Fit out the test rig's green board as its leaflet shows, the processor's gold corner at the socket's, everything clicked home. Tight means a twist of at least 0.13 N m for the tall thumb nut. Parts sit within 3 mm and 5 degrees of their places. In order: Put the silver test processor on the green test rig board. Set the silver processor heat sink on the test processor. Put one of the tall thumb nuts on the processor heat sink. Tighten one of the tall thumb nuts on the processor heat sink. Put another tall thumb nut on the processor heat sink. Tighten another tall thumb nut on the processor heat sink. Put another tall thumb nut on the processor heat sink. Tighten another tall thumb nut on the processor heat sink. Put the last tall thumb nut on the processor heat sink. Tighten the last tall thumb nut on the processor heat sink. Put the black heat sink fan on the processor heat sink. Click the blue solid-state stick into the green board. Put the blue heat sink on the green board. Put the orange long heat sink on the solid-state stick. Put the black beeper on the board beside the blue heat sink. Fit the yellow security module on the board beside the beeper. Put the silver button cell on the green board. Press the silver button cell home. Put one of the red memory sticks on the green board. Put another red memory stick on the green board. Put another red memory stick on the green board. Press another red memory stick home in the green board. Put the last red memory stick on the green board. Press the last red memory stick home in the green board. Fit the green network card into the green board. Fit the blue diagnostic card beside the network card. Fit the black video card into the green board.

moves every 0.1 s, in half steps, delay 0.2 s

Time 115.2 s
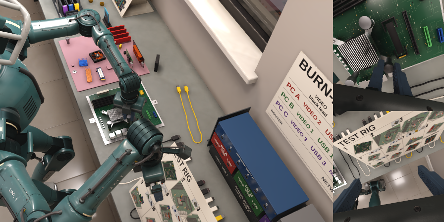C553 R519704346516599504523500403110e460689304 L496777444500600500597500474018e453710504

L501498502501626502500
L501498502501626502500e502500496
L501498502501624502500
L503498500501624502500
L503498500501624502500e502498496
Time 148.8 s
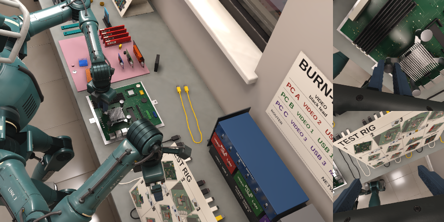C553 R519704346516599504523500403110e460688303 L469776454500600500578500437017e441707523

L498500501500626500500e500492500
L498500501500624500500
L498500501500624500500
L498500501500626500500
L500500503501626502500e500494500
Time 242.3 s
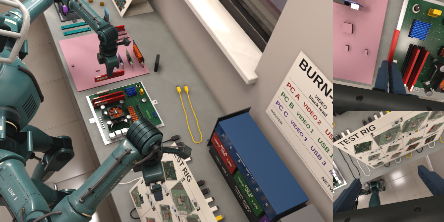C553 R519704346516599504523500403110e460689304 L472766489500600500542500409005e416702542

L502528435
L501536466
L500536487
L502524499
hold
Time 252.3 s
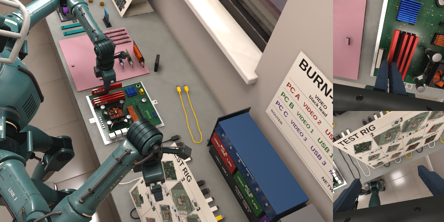C553 R519704346516599504523500403110e460688304 L470773478500600500542500409005e425704537

hold
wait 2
L500500500
L500502500
L500508500498500501500
L500512500
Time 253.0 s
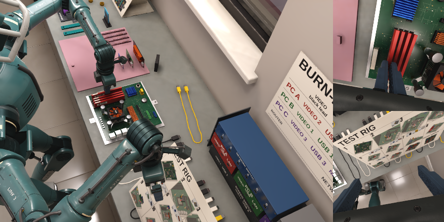C553 R519704346516599504523500403110e459688303 L471776476501600500542499409005e427705536

L500512500
L500508500
hold
hold
L500502500499500498510
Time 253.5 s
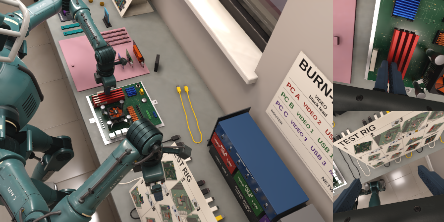C553 R519704346516599504523500403110e459688303 L471778476500600499542499409005e427706535

L500502500500500500508
L500500500500500500500
hold
hold
L500496500
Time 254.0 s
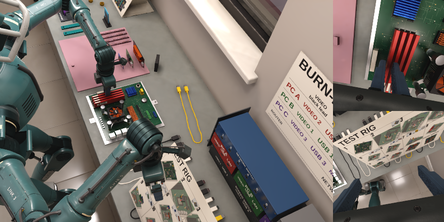C553 R519704346516599504523500403110e459688303 L471778476501600499542499409013e427706536

L500492500
L495492509
L491498517503500500500
L491510515
L495520506501500502500
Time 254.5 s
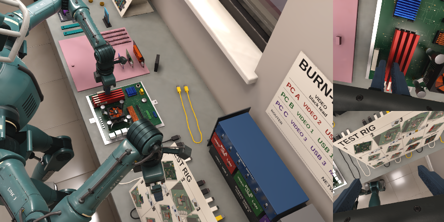C553 R519704346516599504523500403110e459688303 L470777477501600499542499409013e426706536

L495524504500500503500
L495530504
L494532505
hold
hold
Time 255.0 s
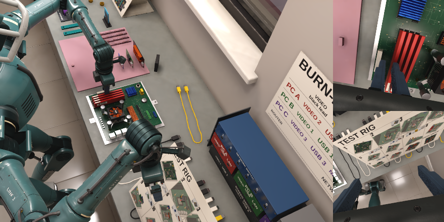C553 R519704346517598504523501403110e459688303 L469778478501600499542498409013e425707537

hold
L497516502
L501500504502502503500
L504486512503514500500
L512472529502530499500
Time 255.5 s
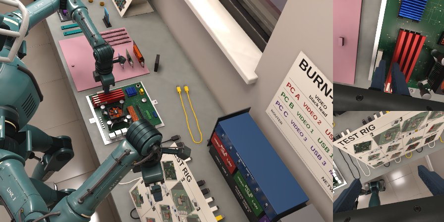C553 R519704346517599504523500403110e459688303 L469778478501600499542498409013e424707537

L523466558500558500500
L536470591501582502507e465480520
L544476612503592500500e462482519
Re500500500 L547480618502592499500e469492516
L546486621500592500500e474498512
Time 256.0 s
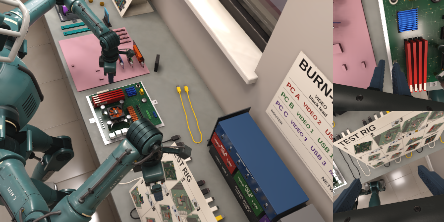C553 R519704346517599504523500403110e459688303 L475772493500600499497499400019e419704540

L547490623500594500500
L543498616501594502500
L540500603502594499500
L529510576502572499500
L519516551502542499500
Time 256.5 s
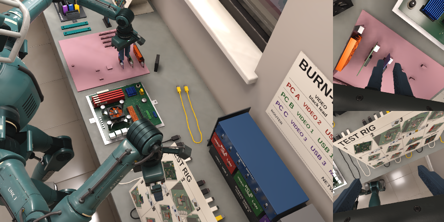C553 R519704346516599504523500403110e459688303 L487769524500600499424499435020e414703543

L511514524502520499500
hold
hold
hold
L500520500
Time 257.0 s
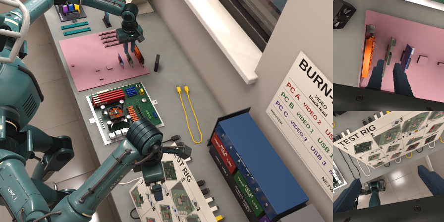C553 R519704346517599504523500403110e460688303 L490771533501600499409500459020e416705542

L500540500
L499550498e508512497
L500542497
L502524499500498500500
hold
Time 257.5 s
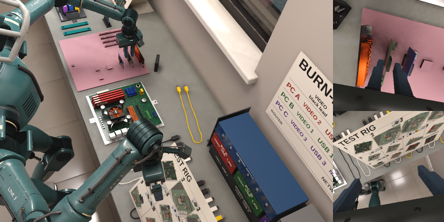C553 R519704346516599504523500403110e459688303 L490779533501600499409500459020e417707542

hold
L500500500500500500480
hold
hold
hold
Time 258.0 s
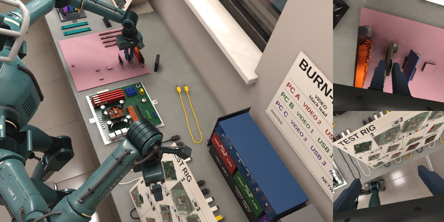C553 R519704346516599504523500403110e459688303 L491781533501600499409500458010e418708541

hold
hold
L500482497
L503464488
L512458460
L522468430
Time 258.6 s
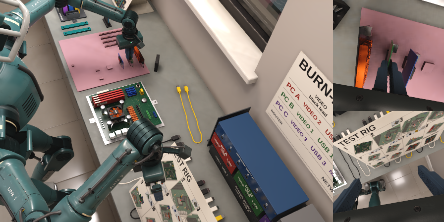C553 R519704346516599504523500403110e459688303 L491778533501600499409500458006e418708541

L534474400e545488473
L540480382e560484461
L542486371
L540490370
L540494370
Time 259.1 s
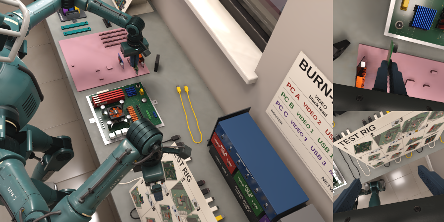C553 R519704346516599504523500403110e459688303 L498771510500600500409500458006e426704536

L542496371e572500426
L543500370e569498416
L542504371e565504411
L537512382e554514413
L534512397e545512417
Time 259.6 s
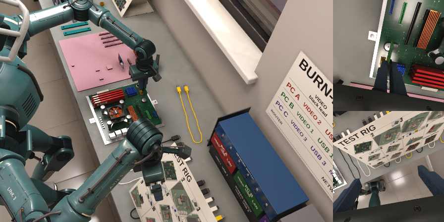C553 R519704346517599504523500403110e459688303 L509770476500600499409500458006e445704518

L525524428e529514437
L516522455e515514461
L505514481e506510482
L501506494
hold
